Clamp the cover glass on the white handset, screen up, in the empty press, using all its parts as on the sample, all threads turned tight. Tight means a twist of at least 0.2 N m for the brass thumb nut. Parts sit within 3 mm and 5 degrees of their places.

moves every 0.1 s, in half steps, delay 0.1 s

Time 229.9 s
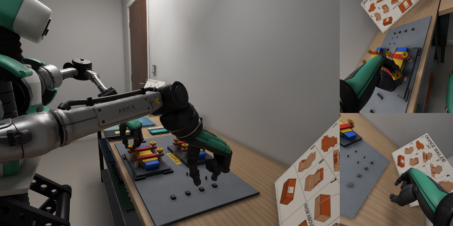C513 R522566353501600500591499541017t515524624i515569626m506544574r490540566l479539560e445520278 L462582440499600499407500538014t518468624i525438626m505441625r490457556l478458550e389508513

L500500500500540500500
L499500498500534500500
L499500498500520500500
Lt491470486i496520492
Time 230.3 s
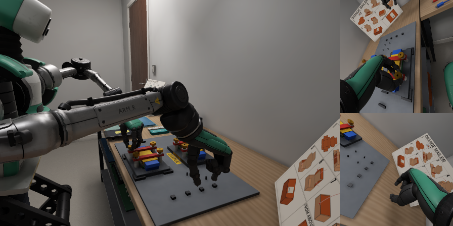C513 R522566354501600500591499541017t515524624i515569626m506544574r490540566l479539560e445520278 L462582440500600499418500557014t518468624i525437626m505441625r490457556l478458550e387507514

hold
hold
L499500498501498502500t496483494i498511496m501506497
L499500498501496502500t500498500i500501500m500501500
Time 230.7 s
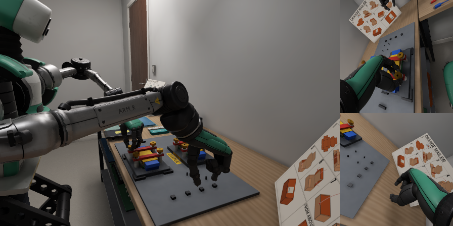C513 R522566353501600500591499541017t515524624i515569626m506544574r490540566l479539560e445520278 L462582440499600499417500556015t518469624i525437626m505441625r490457556l478458550e387507514

Lt501501500i500499500m500499500
Lt500501500i500499500m500499500
Lt499501500i500498500m500498500
L501494497t499502500i500498500m500497500
L507468496500498500500t498507500i499493500m500490500r500501502l500501501
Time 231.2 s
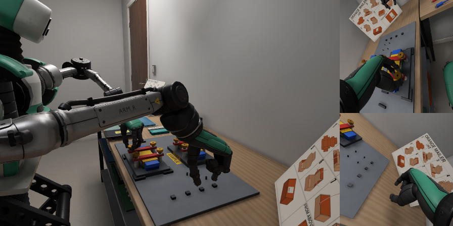C513 R523566354501600500591499541017t515524624i515569626m506544574r490540566l479539560e445520278 L462582440499600499417499555019t518471624i525434626m504439625r490457556l478458550e388507513

L515444494500490500500t497509500m501488500r500502506l501502505
L530452492500460500500t497508499i499495499m502491500r500502504l500502504e525498492
Re500502500 L547472489500430500500t498502500m502497500r500502506l501502506e554518485
L559488486499408498500r500501505
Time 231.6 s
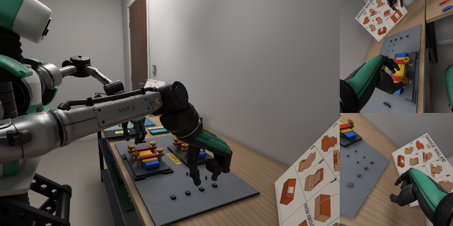C513 R522566353501600500591499541017t515524624i515569626m506544574r490540566l479539560e445520278 L466573438499600499408499539037t515480624i524428625m506427625r490459560l478460555e393507512

L569496483499396498500m500501500r500501505l501500504
L571506479501390497500t500499500r500500502l500500502
L570510477501388497500t500499500i500501500r500500501e624500402
L567514479501396497500e610508394
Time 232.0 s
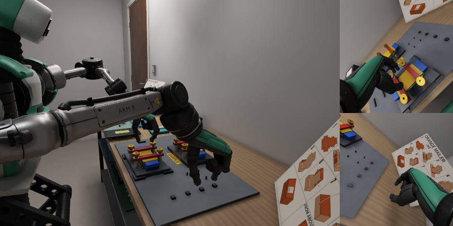C513 R522566353501600499591499541017t515524624i515569626m506544574r490540566l479539560e445520278 L480573435499600498406498466036t515479624i524428625m506428625r490460566l479461559e417507497

L559520482501408497500e590518396
L541522487502434499500
L520510495502468499500
hold
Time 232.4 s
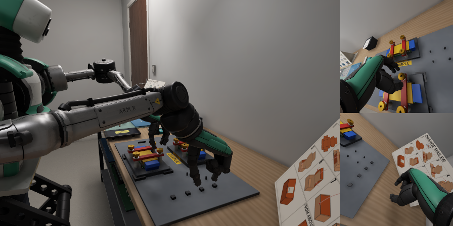C513 R523566353501600500591499541017t515524624i515569626m506544574r490540566l479539560e445520278 L491577431500600498440499420035t515478624i524428625m506428625r490460566l479461559e429510481

hold
hold
L498508501502500499500
L498518501
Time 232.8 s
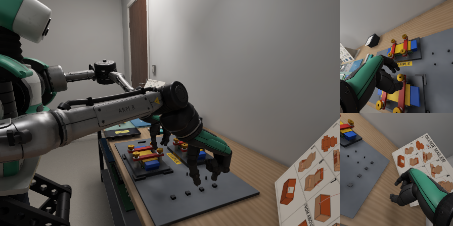C513 R522566353501600500591499541017t515524624i515569626m506544574r490540566l479539560e445520278 L491577431501600499441499419035t515478624i524429625m506428625r490460566l479461559e429510481

L498524501502498499500
L498522501t500497500i500502500m500502500
L498514501t500495500i500504500m500505500
Lt500495500
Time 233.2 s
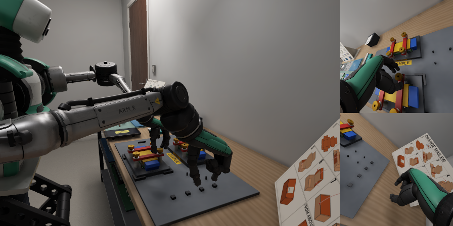C513 R522566353501600500591499541017t515524624i515569626m506544574r490540566l479539560e445520278 L491582432501600500442500419032t515477624i524430625m506429625r490460566l479461559e430513481

L500500500t500495500i500504500m500505500
Lt500496500i500504500m500505500
Lt500498500i500504500m500505500
Lt500501500i500504500m500505500
